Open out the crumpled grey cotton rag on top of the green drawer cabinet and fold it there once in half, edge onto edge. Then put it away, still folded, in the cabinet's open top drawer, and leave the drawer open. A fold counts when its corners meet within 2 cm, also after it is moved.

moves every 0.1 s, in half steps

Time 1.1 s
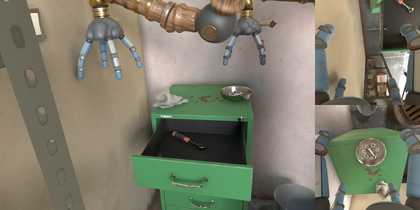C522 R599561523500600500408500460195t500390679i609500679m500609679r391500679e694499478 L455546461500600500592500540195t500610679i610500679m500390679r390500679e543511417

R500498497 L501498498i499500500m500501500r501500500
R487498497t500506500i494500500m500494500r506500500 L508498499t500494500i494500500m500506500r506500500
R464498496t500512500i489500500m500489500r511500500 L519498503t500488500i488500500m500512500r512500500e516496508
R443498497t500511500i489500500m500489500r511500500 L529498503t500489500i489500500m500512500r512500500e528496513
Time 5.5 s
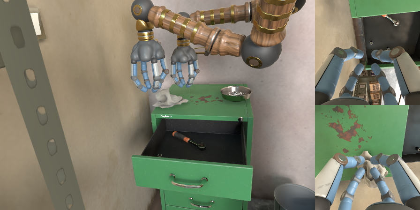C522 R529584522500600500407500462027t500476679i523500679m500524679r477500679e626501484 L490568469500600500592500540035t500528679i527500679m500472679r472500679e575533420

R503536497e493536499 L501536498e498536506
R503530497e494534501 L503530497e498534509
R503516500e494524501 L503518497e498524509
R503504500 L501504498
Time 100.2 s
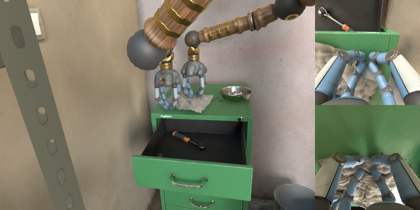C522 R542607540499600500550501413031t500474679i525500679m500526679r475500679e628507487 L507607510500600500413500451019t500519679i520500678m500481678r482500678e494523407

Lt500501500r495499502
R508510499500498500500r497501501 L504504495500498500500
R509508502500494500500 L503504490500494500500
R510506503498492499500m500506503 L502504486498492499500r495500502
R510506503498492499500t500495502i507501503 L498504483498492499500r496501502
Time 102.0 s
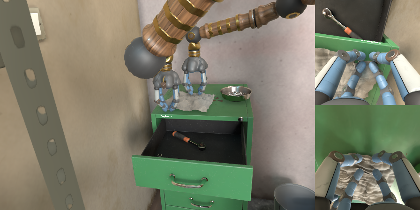C522 R543602542500600500554500416044t500469680i530499679m501532680r471500679e632505489 L506607504500600501420500440018t500520679i520500678m500482679r481500679e493527400

R503474471498534499500m499498499
R501488467498536499500 L501506496
R501496464500536500500
R501496462500536500500 L501506496498498499500r494504502
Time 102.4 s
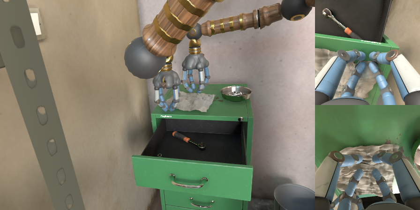C522 R543597536500600500530500404041t500470679i530499679m500531679r470500679e637508490 L506607504500600501420500440020t500520679i520500678m500480679r481500679e493527400

R502498460498536499500 Lr494504503
R504500461498536499500e505512494 Lm501496502
R502500460500534500500e507512495 Lr494504503
R502500460500534500500 Lr493504503
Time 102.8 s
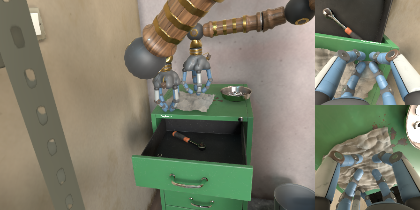C522 R543597527500600500499500400041t500470679i530500679m500530679r470500679e640512489 L506607504500600501421500439020t500520679i520500678m500480679r481500679e493527400

R504500461500536500500
R502498463499536502500
R501500462497536500500
R502500460498536499500
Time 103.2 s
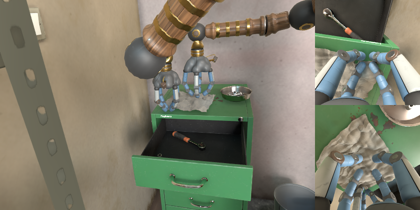C522 R543597518500600500471500404041t500470679i530500679m500530679r470500679e643518486 L506607504500600501421500439020t500520679i520500678m500480679r481500679e493527400

R502500460500534500500 Lr493504503
R501498462500534500500
R501500462500536500500
R502500460498536499500
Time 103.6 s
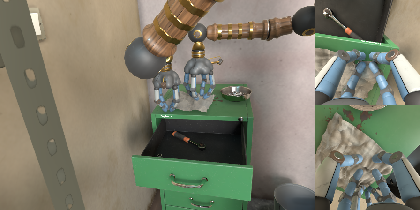C522 R543597510499600500445500416041t500470679i530500679m500530679r470500679e645523482 L506607504500600501421500439020t500520679i520500678m500480679r481500679e493527400

R504500461498536499500
R502498463500536500500e500514487 Lr492504504
R501500462500534500500
R501500462500534500500
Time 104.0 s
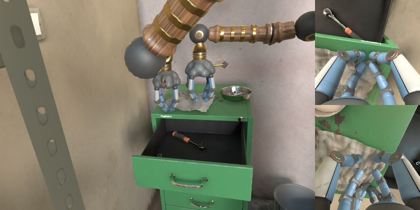C522 R543597502500600500427500432041t500470679i530500679m500530679r470500679e646528478 L506607504500600501421500439020t500520679i520500678m500480679r481500679e493527400

R501502467500532500500
R502506476500530500500
R503512481500522500500
R503518481498510499500 Lm502496502
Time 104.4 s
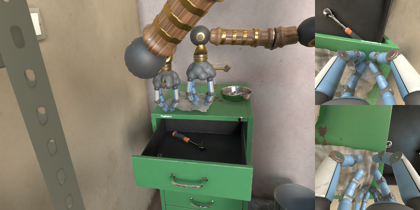C522 R543599495500600500412500453041t500470679i530500679m500530679r470500679e646532474 L506607504500600501421500439020t500520679i520500678m500480679r481500679e493527400

R502524488500504500500
R502530494
R501530496
R501526498 Lr491504504
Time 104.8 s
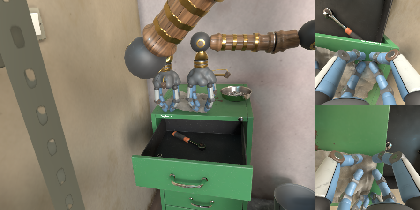C522 R543605494500600500411500455041t500470679i530500679m500530679r470500679e646534472 L506607504500600501421500439020t500520679i520500678m500480679r481500679e493527400

R503518500
R503508500
L501506498
hold
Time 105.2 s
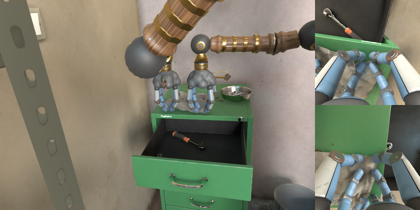C522 R543607494500600500411500455040t500470678i529500678m500530679r471500679e646535471 L506607504500600501421500439020t500520679i520500678m500480679r480500679e493527400

Rt500500501i501501501
L497506500
L493504502
L489504504
L488504505m502496502r491504504
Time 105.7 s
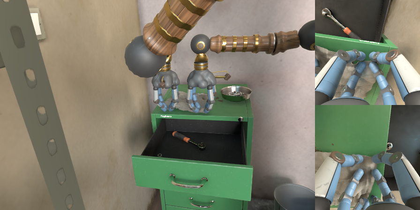C522 R543607494500600500411500455039t500471679i529500679m500530679r471500679e645535471 L504607504500600500421500439020t500520679i520500678m500480679r480501679e493526401

Ri502500501r499500500 L486504504
L488504505
L492504504
Rt500498501 Lr491502503
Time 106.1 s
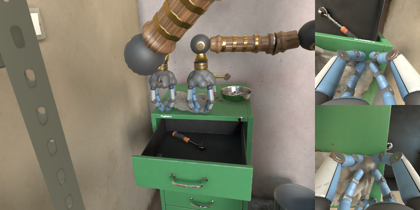C522 R543607494500600500411500455039t500471679i529500679m500530679r470500679e645534471 L501607506500600500421500439020t500520679i520500678m501480679r480501679e492525402

hold
Lm501496501
L501498498m501497501r493501503
Rm499501501 L503486500500502500500m499500500r499500501
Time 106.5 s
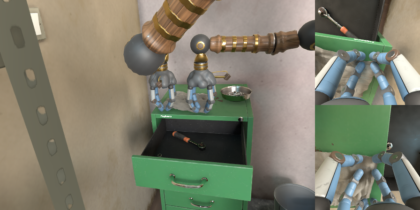C522 R543607494500600500411500455039t500471679i529500679m500529679r470500679e645534471 L501606506500600500421500439021t500520679i520500678m501479679r477502680e492525402

Ri503500502r499501501 L502466501500506500500t500493497i491500496m499511495r511499495
Rt500498501 L512456517499514502500t500497500i498500500m499504499r507498498
L528458544499520502500t500496498i494500497m500507496r509499495
L541474566500520500500t500490494i485500491m500515491r517499490
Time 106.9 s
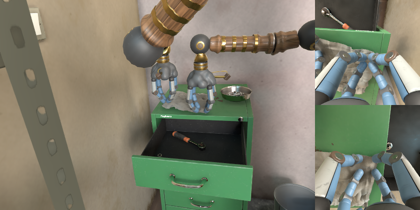C522 R543607494500600500411500455039t500471679i529500679m500529679r470500679e645535471 L505598512500600500414500449009t500515677i514500676m500486676r485500676e492521407

L547488575500520500500t500499499i499500499m500501499r502500499
Ri503501501r499500500 L548496577500520500500t500494497i492500496m500508496r508500496
Rm500502501 L547498578502520501500t500501501i501500501m500499501r499500501
Rt500497500 L544498573502520501500t500502502i503500502m500498502r497500502
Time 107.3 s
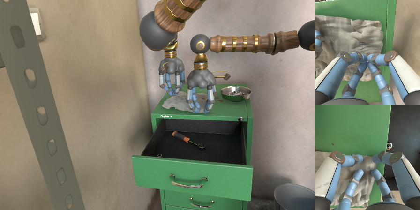C522 R543607494500600500411500455039t500471679i530500679m500529679r470500679e645535471 L515598530500600499407499463005t500513676i512500675m500488675r488500675e502513425

L541500566502518501500i503500502
L533506551503514500500t500502501i504500502m500496502r496500502
L521516534503510500500t500496497i494500497m500505497r506500497
Rt500499500i500500501m500499500r501500500 L510524516t500502501i502500502m500497502r498500502
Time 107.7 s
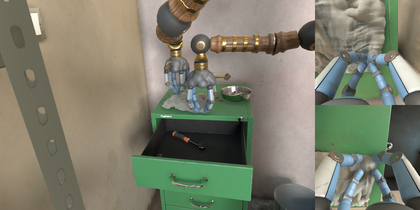C522 R543607494500600500411500455041t500469678i530500679m500529679r470500679e646535471 L521599540500600499404500472009t500514677i515500677m500486677r486500677e515506438

Rt500503499i495500498m500494498r506500498 L503528505
Rt500507498i490500496m500489496r510500496 L501528498
Rt500508497i489500495m500489495r511500495 L503526497
L503518497
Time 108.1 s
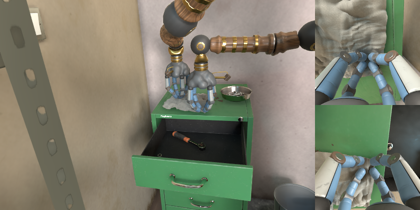C522 R543607494500600500411500455022t500477675i520500675m500519675r480500675e646535471 L521607541500600500404500472013t500517678i516500678m500484679r484500678e521507440

Rt500500501i498500500m500498500r502500500
Rt500497502i503500502m500503502r497500502
Ri505500503m500504503r496500503
Rt500496502m500504502r496500502 Lr499499501
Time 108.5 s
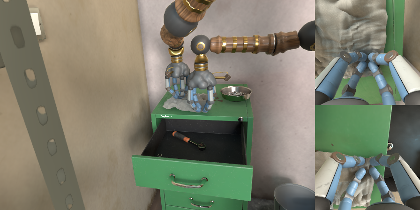C522 R543607494500600500411500455023t500477676i521500676m500520676r479500676e646535471 L521607541500600500404500472013t500517678i516500678m500484678r484500678e521507440

Ri504500502m500504502r496500502
Rm500504502 L499502494t500500501i501500501r498499501
Rt500496502m500504502 L499504494t500504501i505500501m500496501r495499501
Ri503500502r497500502 L501504496t500507501i508500501m500493501r491500501
L500504497t500506501i506500501m500495501r494500501
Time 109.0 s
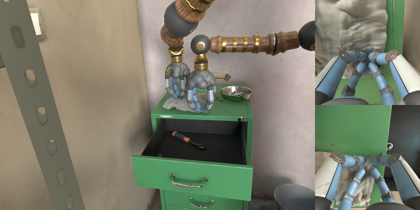C522 R543607494500600500411500455028t500475677i523500677m500522677r477500677e646535471 L521607541500600500404500472017t500519678i519500678m500482678r481500678e521507440

Rt500497502i503500502 L501504498t500511501i511500501m500489501r488500501
Rr497500501 L501502498t500509501i509499501m499491501r491500501
Rm500503501 L501504498t500515501i515499501m499485501r485500501
L498504499t500511502i511499502
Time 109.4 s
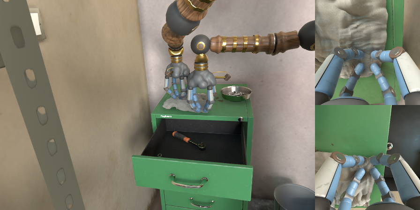C522 R543607494500600500411500455028t500475677i523500677m500523677r476500677e646535471 L521607542500600500404500472031t500525677i525500677m500475677r474500677e523506441

L498502499t500516502i516500502m499483502r484500502
L500502497t500514502i515500502m500485502r485500502
L500502497t500519501i520499501m500481501r480500502
L500504497t500515501i516499501m500484501r482500502
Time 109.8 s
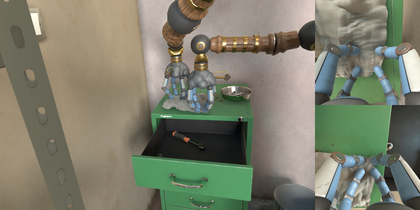C522 R543607494500600500411500455029t500475677i523500677m500524677r476500677e645535471 L521607543500600500404500472065t500543678i542500678m499458678r460500677e524505442

L500504497t500517500i518500500m500482500r479500501
L501502498t500517500i518500500m501482500r478500501
L501502498t500516500i518500500m501483500r478499501
L500502497t500515500i517500500m501483500r478500501
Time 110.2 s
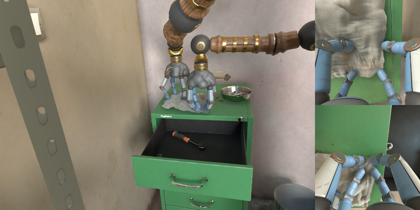C522 R543607494500600500411500455029t500475677i523500677m500524677r476500677e645535471 L521607543500600500404500472098t500560678i557500677m500442678r445500677e525504443

L500502497t500498500i497500500m500504500r501500501
L500502497t500483498i478500497m500522497r520501497
L500502497t500493500i491501500m500510500r510501500
L501502496t500484496i476501494m500523494r524500494
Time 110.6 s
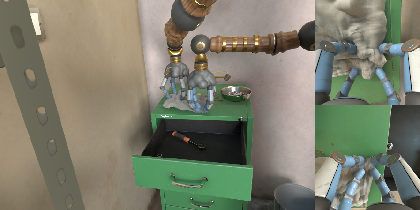C522 R543607494500600500411500455029t500475677i523500677m500524677r475500677e645535471 L520607544500600500404500472083t500554677i551500677m500451677r453500676e527503445

Lt500507502i511501503m500489503r485500504
Li514500503m500487503r480500504
Lt500512503i522500504r474500504
Lt500504501i517500502m500490501r481500502
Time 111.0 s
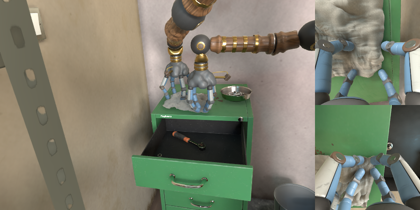C522 R543607494500600500411500455029t500475677i523500677m500524677r475500677e646535471 L520607544500600500404500472097t500560679i559500678m500443679r438500679e527503445

Lm500493500r490500501
Li510500502r496500501
Lm499495501r499500501
Lt500498500i505501501m499498501r498500500
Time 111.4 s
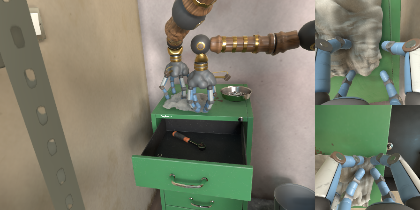C522 R543607494500600500411500455029t500475677i523500677m500524677r475500677e645535471 L520606544500600500404500472102t500560679i564499679m501438679r435500679e528503445

R501494498 L501486493t500495500i496501500m499504500r506500500
R503480497 L501464493t500494500i493501500m499506500r507500500
R502464494m500501501 L493442484t500490500i487500500m500512500r512500500
R506454490t500498500i505500500m500505501r496500501 L486432467500498500500t500487500i487500500m500512500r513500500
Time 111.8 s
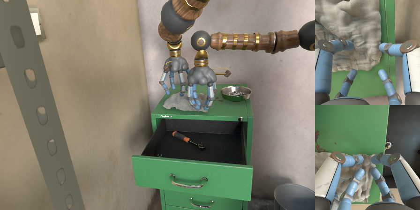C522 R544602494500600500411500455034t500472678i526500679m500526678r474500678e646535472 L519598543499600500404499471085t500551679i556500680m500446679r443500679e519504441

R506458487498500499500 L474446447498496499500t500487500i487500500m500512500r513500500
R507472488498502499500 L461470431498494499500t500487500i486500500m500513500r513500500
R506480490 L455488423498492499500t500487500i486500500m500513500r513500500e434528435
R507482488500502500500 L453494422498492499500t500494500i486500500m500513500r513500500e440526434
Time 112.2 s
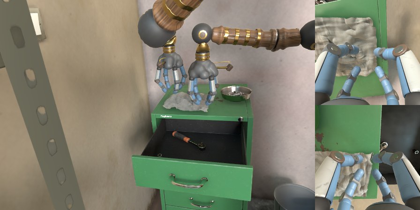C522 R545595491500600500410500456039t500471678i530500678m500530679r471500679e647534472 L511592528499600501406500467053t500534679i540500680m500461679r459500680e502511426

R509480486500504500500 L452494421498492499500t500494499i488500499m500511499r513500499e449526434
R510480485 L453492422498492499500t500493498i491500497m500508497r509500497
R509482486498502499500 L458492426498492499500t500499500i498500500m500501500r502500500
R507484488498502499500 L461494431497494500500t500499500i497500499m500502500r502500499
